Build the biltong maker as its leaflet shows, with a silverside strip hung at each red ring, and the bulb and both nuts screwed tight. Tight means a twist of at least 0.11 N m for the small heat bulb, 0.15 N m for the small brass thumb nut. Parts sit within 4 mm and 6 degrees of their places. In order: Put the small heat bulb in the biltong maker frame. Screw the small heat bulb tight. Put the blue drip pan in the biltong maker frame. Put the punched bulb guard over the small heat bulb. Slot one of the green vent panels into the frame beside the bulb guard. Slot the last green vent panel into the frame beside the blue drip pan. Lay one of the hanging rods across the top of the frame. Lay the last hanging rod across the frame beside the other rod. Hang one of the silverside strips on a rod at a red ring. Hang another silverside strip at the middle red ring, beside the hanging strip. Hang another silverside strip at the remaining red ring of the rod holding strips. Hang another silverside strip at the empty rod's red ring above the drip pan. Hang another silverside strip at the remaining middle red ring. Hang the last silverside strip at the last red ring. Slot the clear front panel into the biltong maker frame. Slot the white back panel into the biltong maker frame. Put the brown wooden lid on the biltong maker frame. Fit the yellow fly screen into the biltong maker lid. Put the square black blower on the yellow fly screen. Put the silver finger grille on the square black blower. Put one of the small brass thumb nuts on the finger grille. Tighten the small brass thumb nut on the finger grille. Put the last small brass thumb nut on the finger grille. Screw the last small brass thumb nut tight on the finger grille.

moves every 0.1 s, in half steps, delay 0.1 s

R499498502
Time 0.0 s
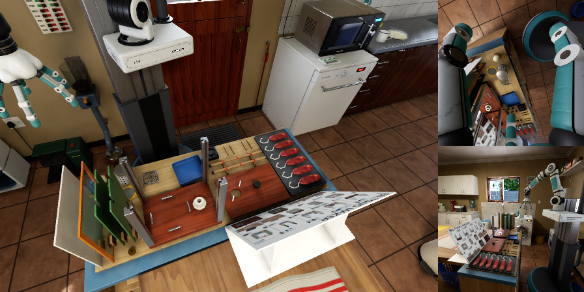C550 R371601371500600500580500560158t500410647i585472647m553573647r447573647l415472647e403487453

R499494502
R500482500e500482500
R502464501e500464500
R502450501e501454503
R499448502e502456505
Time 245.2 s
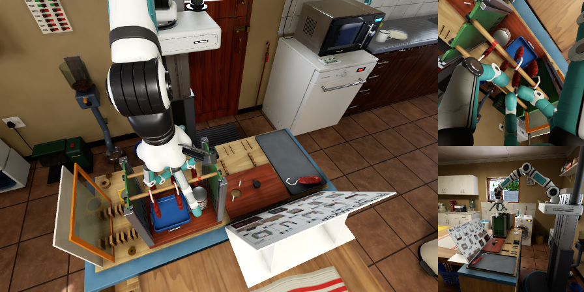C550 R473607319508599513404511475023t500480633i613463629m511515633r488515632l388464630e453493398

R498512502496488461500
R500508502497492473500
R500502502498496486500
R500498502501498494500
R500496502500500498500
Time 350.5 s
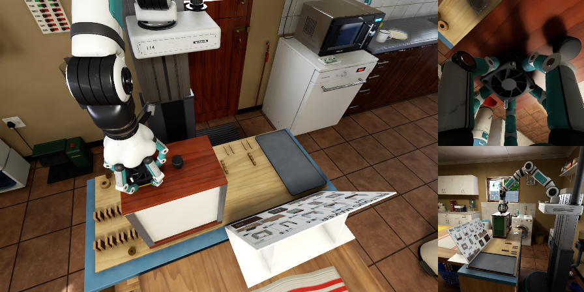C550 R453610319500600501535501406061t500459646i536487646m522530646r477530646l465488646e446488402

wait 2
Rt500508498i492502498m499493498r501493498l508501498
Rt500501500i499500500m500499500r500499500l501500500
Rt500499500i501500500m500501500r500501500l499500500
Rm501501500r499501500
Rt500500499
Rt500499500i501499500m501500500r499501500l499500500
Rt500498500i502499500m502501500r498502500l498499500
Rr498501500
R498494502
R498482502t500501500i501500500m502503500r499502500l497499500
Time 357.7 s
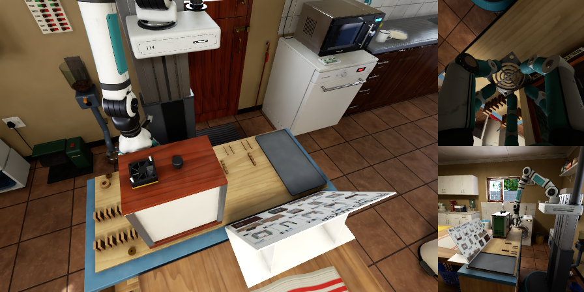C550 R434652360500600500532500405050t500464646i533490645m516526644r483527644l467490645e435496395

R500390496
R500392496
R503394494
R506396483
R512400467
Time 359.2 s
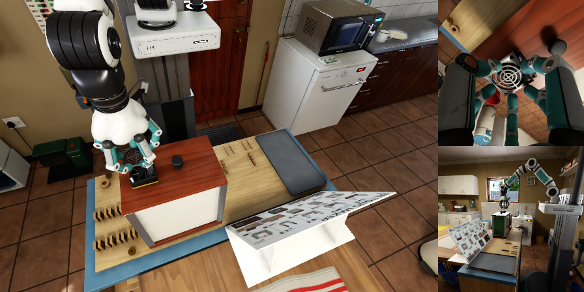C550 R452598322500600501534501406049t500464646i533490645m516526644r484526644l468490645e444482410

R510502487
hold
hold
hold
hold
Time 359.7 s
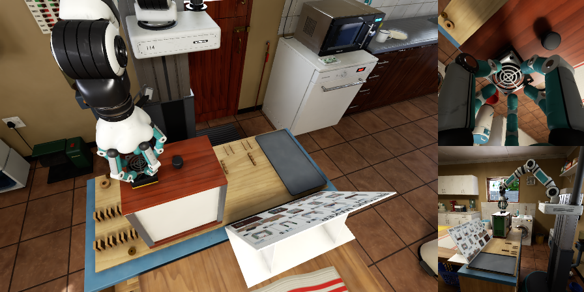C550 R454598319500600500534500406049t500464646i533490645m516526644r484526644l468490645e446484406

R498500502
R496506502500500498500
R496508500
R496510500
R498510502
R498510502
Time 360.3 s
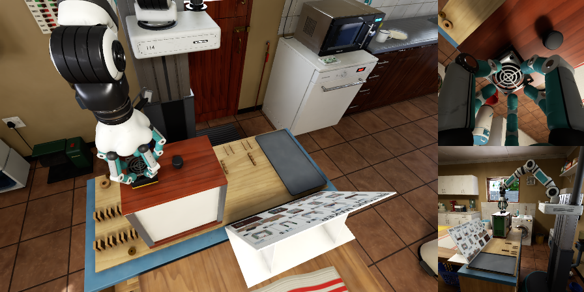C550 R453600318501600500534500406049t500464646i533490645m516526644r484526644l468490645e445485405

R500510502
R498510502
R498506502
hold
hold
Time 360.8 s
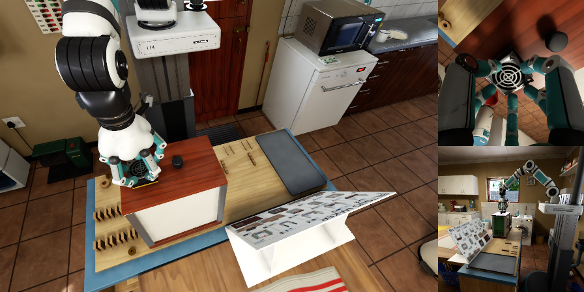C550 R453603318501600500534500406049t500464646i533490645m516526644r484526644l468491645e445486404

hold
R498504502
R498508502
R498506502
hold
R498500504
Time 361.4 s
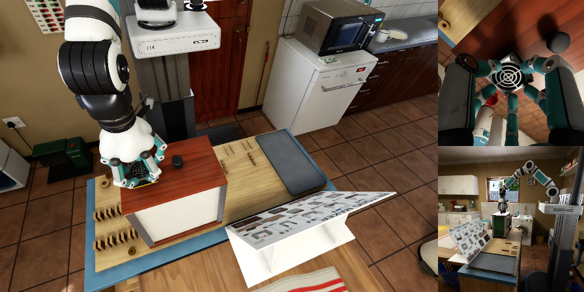C550 R453605318501600500534500406049t500464646i533490645m516526644r484526644l468491645e445487404

hold
Rt500508497m498493497
Rt500504498i494501498m501497499r499496499l506501498
Rt500497500i502498500m506504501r494503501l497498500
Rt500493501i508496501m510509502r490508502l491496501
Rt500492501i509496501r490510502l490496501
Rt500492501i507497501r494507501l493497501
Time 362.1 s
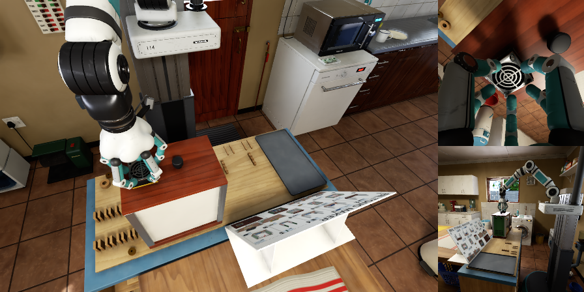C550 R453605318500600500534500406057t500462645i535489645m521529645r480529645l465489645e445487404

Ri503499501
Rt500499501
R500496502t500501500
R500488502
R500478502
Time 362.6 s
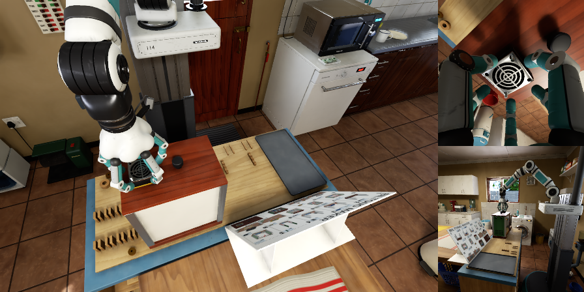C550 R453604318501600500534500406072t500456647i542486647m525535646r474536646l458486646e445486404

R498468502500502500500
R498462502
R498458502
R498458502
R498472502
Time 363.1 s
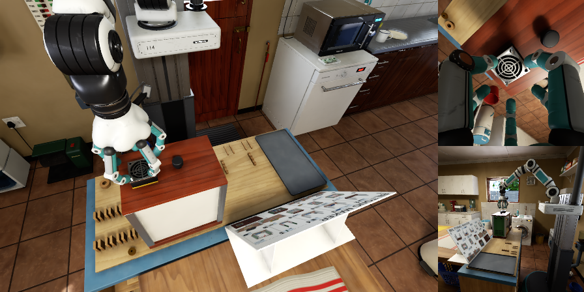C550 R453596318500600500534500406072t500456646i542486647m525535646r474536646l458486646e445484407

hold
hold
hold
R478506520500482500500t500501500i498501500m500499500r501499500l501500500
R452514537500464500500t500505500i495502500m498496500r503496500l504502500
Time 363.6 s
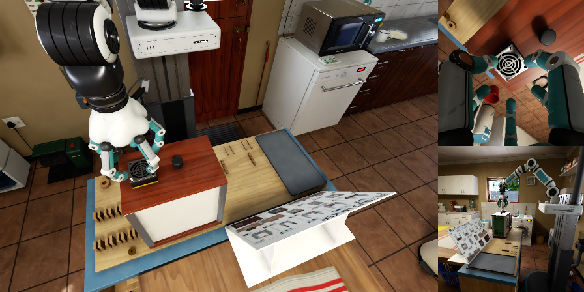C550 R453594319500600500535500406072t500456646i542486647m525535646r474536646l458486646e445483408

R432520553500450498500t500508500i492503500m495494500r505494500l507503500
R423526560500442498500t500510500i490503500m494492500r506492500l510503500
R419530559498440500500t500511500i489503500m493491500r507491500l511503500
R419536557500442502500t500510500i490503500m494491500r507491500l511503500
R422546552500446502500t500503499i495502498m498497499r502497499l504501499
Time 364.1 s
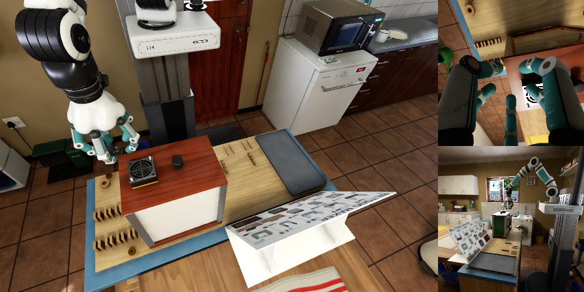C550 R434601332501600500575499434047t500469647i530490647m519526646r481526646l470490646e438478414

R425556544500450500500t500501500i499500500m500500501r500499500l500501500
R429564540500462500500t500502500i498501500m499499500r501499500l501501500
R435572539500472502500t500501500i498501500r501498500l502501500
R443578540500484502500t500506498i491503497m494492497r506493497l509503497
R451582541t500501500i499500500m499498500r501499500l501500500
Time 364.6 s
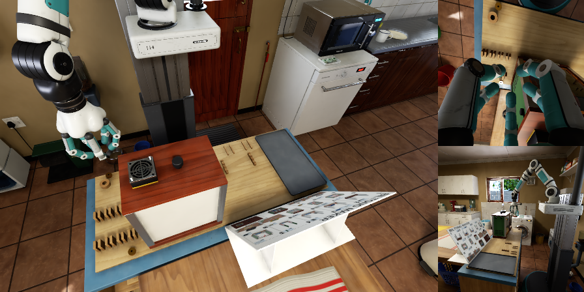C550 R415618343501600500594499465039t500473646i525492646m516522646r484522646l474492646e430480412

R455584541t500501500i498500500m499498500r501499500l502500500
R455584541t500504499i494502498m496495498r503495498l506501498
R455584541t500499500i501500500m500501500r499501500l499500500
R455584541t500498501i504499501m502503501r499502501l497499501
R455582539m503504502r498503502l496499502
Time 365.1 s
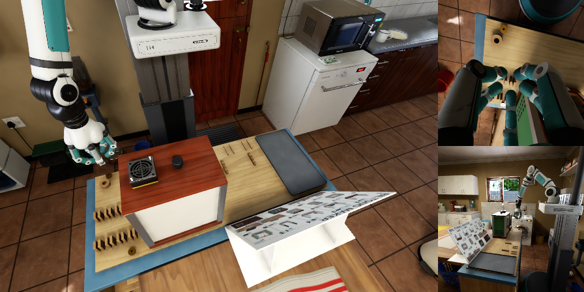C550 R403641354501600501594500466030t500476645i520493645m513518645r486519645l478493645e421489404

R458580537
R462570534
R469560529
R477544524
R484528516
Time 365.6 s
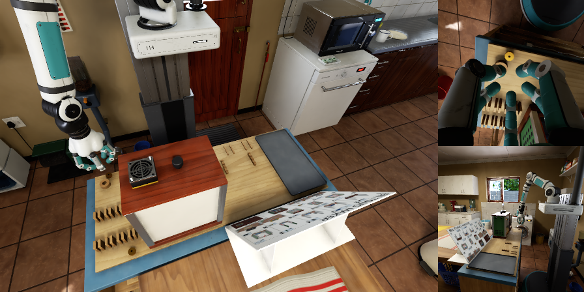C550 R393660362501600501594500465036t500474646i525492646m515521647r485521646l475492646e410502397

R491512509
hold
hold
R502498502
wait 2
R502498502
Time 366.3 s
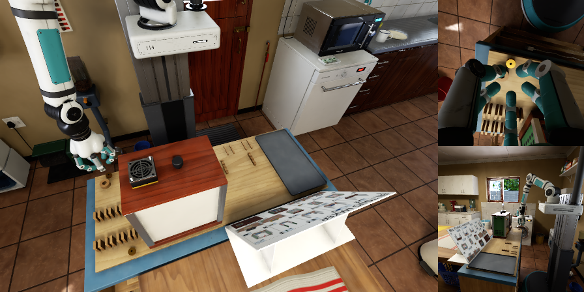C550 R391663363500600501594500465036t500474646i525492646m515521647r485521646l475492646e407505396

hold
R502498502
R502498502
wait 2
R500536504498500500500
R500572504
R502582504
R500566502
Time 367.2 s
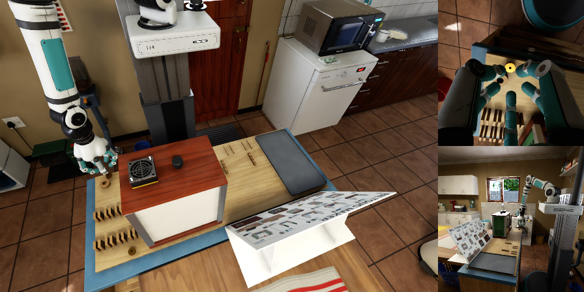C550 R392671364501600500594499465036t500474646i525492646m515521647r485521646l475492646e405512393

R502548502
R502532502
R502514504
hold
R500498502
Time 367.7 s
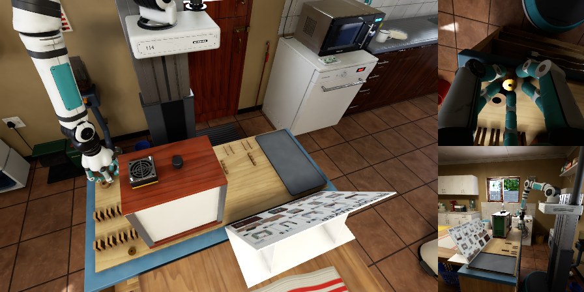C550 R392683363501600500594499466036t500474646i525492646m515521647r485521646l475492646e404522389

hold
Rt500501500i500500501m499499500r500499500l501500500
Rt500505500i496501500m497496500r502496500l504501500
Ri496501500
Rt500505500i495502500m497496500r503496500l504502500
Rt500505500i496502500m497496500r503496500l504502500
Rt500505500i495502500m497496500r503496500l504502500
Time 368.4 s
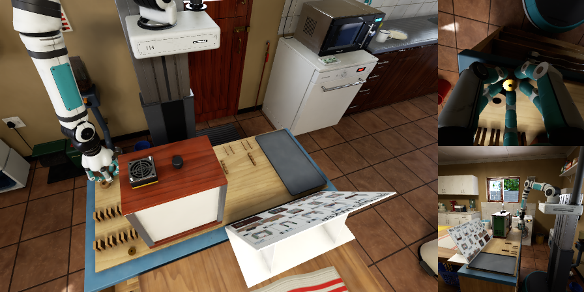C550 R392683363500600500594500466027t500479646i521493647m513517647r487518646l479493646e404522389

Rt500505500i495501500m497496500r503496500l505501500
Rt500500499i495501500m497495500r500499500l505501500
Rt500499500i495501500m500499500l500500499
Ri495502499r500500499l500500499
Rt500503499i497501498m496495497r503496498l505502498
